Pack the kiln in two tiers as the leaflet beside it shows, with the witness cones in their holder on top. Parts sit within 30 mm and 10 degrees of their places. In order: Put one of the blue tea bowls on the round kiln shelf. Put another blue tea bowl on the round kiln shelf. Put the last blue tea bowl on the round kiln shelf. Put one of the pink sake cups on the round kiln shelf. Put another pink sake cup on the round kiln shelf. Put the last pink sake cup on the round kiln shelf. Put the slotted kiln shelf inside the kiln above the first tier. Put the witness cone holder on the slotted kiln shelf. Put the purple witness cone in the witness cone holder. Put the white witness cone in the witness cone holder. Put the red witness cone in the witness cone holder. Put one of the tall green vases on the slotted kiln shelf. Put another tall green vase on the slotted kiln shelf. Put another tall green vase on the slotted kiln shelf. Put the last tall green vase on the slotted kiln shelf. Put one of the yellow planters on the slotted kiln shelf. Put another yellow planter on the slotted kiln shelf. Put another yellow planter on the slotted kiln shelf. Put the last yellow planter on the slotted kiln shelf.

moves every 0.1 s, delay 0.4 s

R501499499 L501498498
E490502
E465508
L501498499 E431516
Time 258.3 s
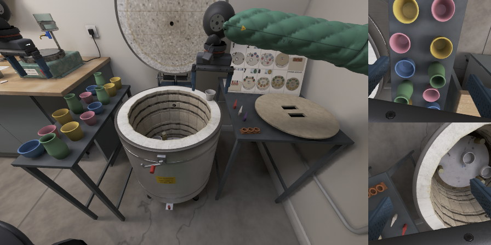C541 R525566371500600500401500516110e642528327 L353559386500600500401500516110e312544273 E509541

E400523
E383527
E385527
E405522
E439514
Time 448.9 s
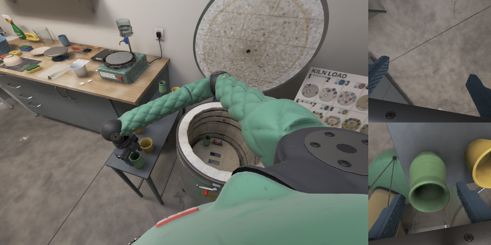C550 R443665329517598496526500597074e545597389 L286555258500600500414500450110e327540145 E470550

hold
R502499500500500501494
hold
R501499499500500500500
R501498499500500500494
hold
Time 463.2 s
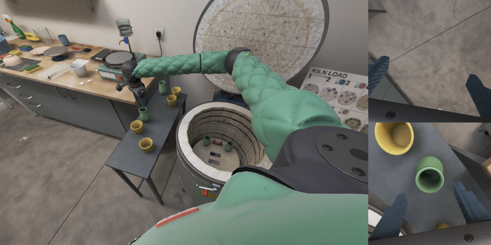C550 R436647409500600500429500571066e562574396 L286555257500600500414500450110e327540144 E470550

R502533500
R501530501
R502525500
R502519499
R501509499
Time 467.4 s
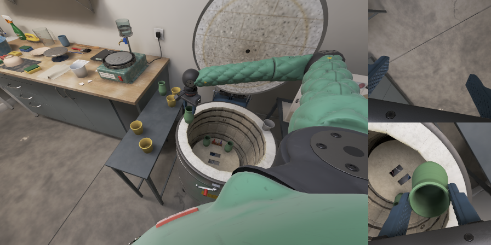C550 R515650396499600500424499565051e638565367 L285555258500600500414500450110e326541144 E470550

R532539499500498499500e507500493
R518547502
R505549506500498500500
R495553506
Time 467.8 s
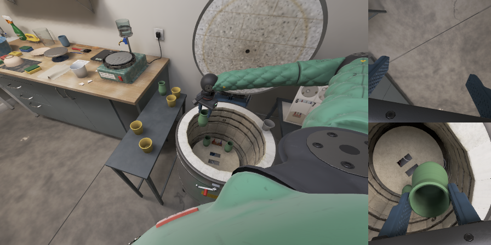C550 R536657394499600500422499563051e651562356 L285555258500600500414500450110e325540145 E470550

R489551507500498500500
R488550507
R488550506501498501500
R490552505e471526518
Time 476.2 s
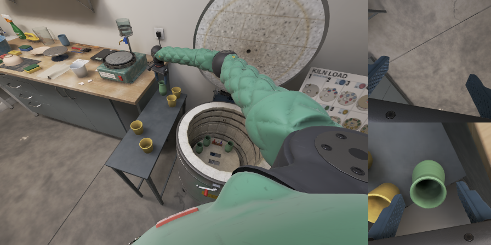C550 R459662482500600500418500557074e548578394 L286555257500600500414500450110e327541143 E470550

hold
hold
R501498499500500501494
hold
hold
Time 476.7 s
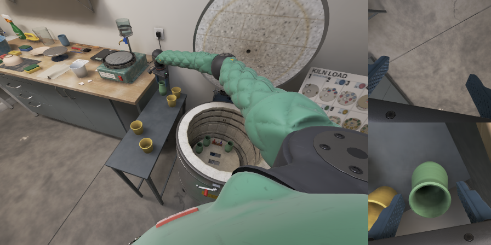C550 R459665482500600500418500557074e547579394 L286555257500600500414500450110e327541143 E470550

R501499499500500500494
hold
R502499500500500500494
R502498500
R501498499500500500494
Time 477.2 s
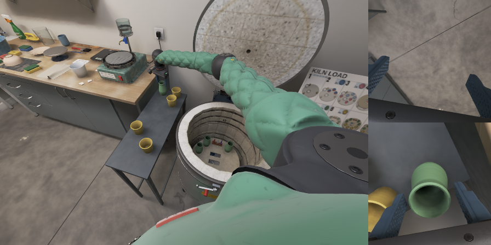C550 R459665482499600500418499557062e548579394 L286555257500600500414500450110e327541143 E470550

hold
R502498499500500500494
hold
hold
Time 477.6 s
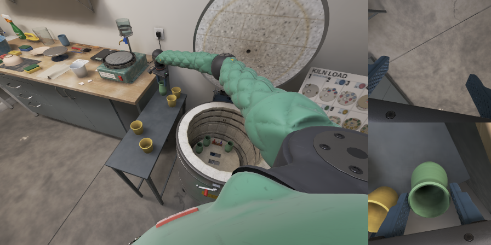C550 R459665482500600500418500557051e547579394 L286555257500600500414500450110e327541143 E470550

R501496499
R501483499
R502467498
R507453495
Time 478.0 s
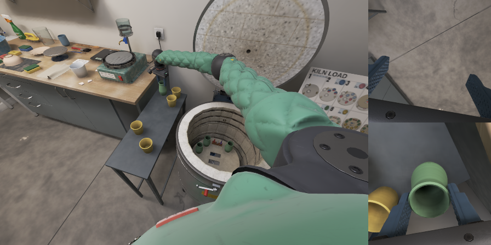C550 R459665482500600500418500557051e548579394 L286555257500600500414500450110e327541143 E470550

R514448490
R524453481
R534464473
R542479467
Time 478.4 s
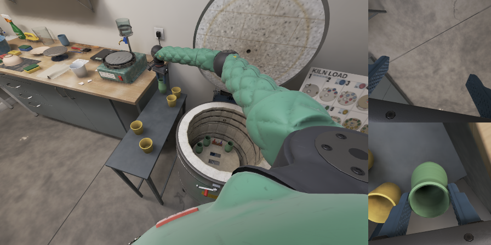C550 R460654481500600501418500557051e552574395 L286555257500600500414500450110e327541143 E470550

R544490465e548494494
R545497464
R546499463
R546499462
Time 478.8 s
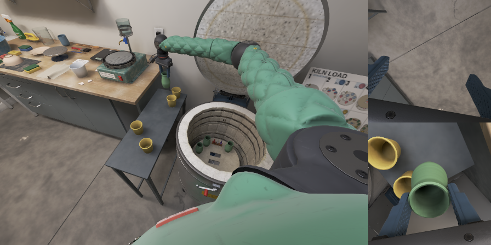C550 R472639471500600501418499557051e574567395 L286555257500600500414500450110e327541143 E470550

R546499462
R546499463
R546500463
R546500463e542495479
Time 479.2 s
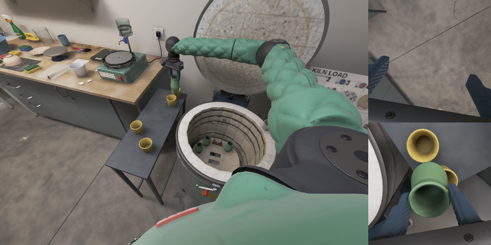C550 R490638456500600501418499557051e598564389 L286555257500600500414500450110e326541144 E470550

R546500463e540493478
R546499463
R546500462
R547500462
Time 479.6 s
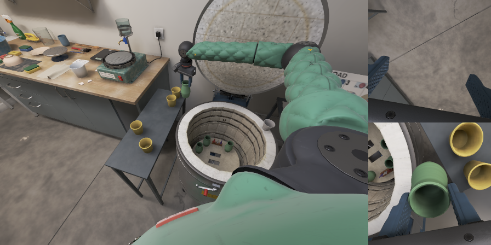C550 R508638441500600501418499557051e619563380 L285555257500600500414500450110e326541144 E470550

R546499463
R546500463
R547500463
R545500463
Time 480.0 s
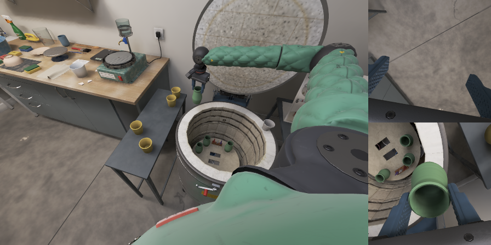C550 R527638426500600501418499557051e638560368 L285555257500600500414500450110e326541144 E470550

R546501463
R546504463
R546507464
R545513466
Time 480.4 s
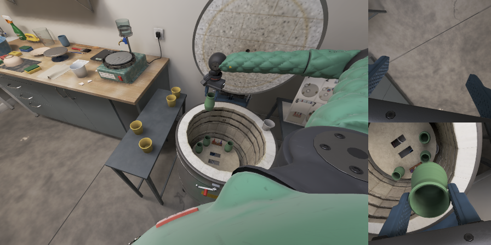C550 R545639411500600501418499557051e655556352 L285555258500600500414500450110e325540144 E470550

R545519468
R543526470e519491468
R540531474e515495473
R535537479
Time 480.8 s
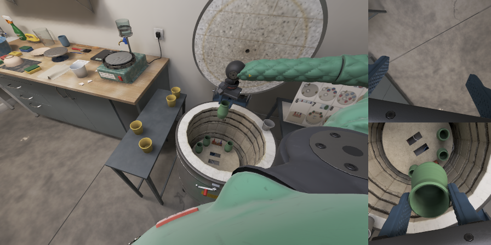C550 R564642396500600501418499557051e668551334 L285555258500600500414500450110e325540145 E470550

R533543482
R529548486
R525548490
R523551492
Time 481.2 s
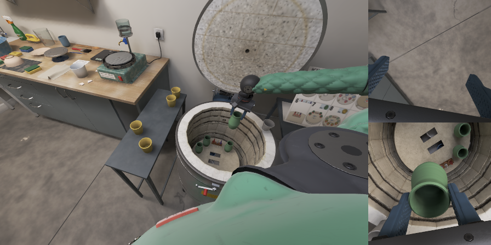C550 R580656386500600500418499557051e675547321 L285555258500600500414500450110e325540146 E470550

R521552494
R519553494
R518553494
R516552495
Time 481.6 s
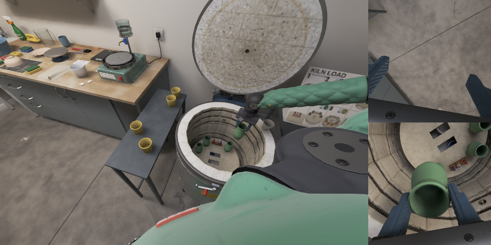C550 R591677382500600500418500557051e674547322 L284555258500600500414500450110e325540146 E470550

R513553496
R511554497
R508555498
R505554498e476531530
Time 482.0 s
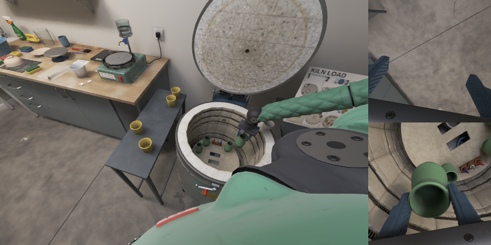C550 R598700380500600500418500557051e669553331 L285555258500600500414500450110e325540145 E470550

R503554498e473532531
R501550500
R501545499
R500536499
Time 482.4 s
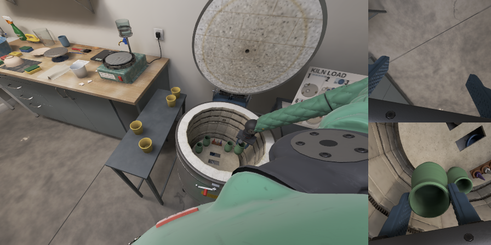C550 R602724378500600500418500557051e661564342 L285555258500600500414500450110e325540145 E470550

R500528499
R500515499
R500505499
hold
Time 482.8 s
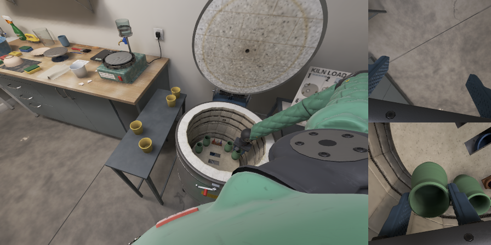C550 R602744378500600500418500557051e652576351 L285555258500600500414500450110e325540145 E470550

hold
hold
hold
R501507500
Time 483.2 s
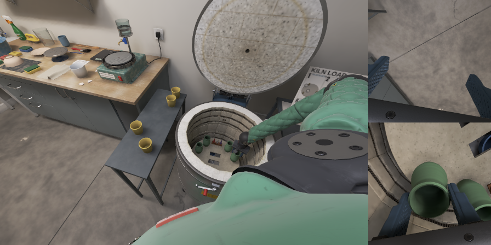C550 R602748378500600500418500557051e649579353 L285555258500600500414500450110e325540145 E470550

R501516500
R500518499
R500513499
R501506499
hold
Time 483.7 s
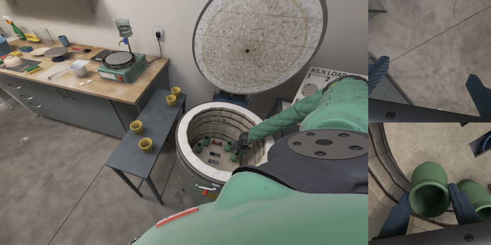C550 R602751379500600500418500557051e648581354 L285555258500600500414500450110e325540145 E470550

hold
hold
R500501499500500500515
hold
